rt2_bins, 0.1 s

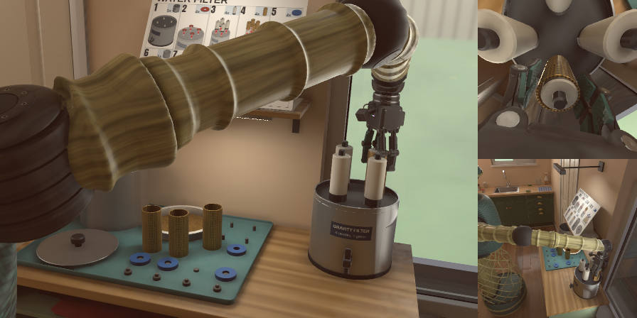R 963 -501 264, 0 0 -100, 84 55 0, 61. Base. Camera -293 -593 631, 89 33 -30, 36 -93 3

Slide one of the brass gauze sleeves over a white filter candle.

0 128 128 128 128 128 128 117 128 128 128
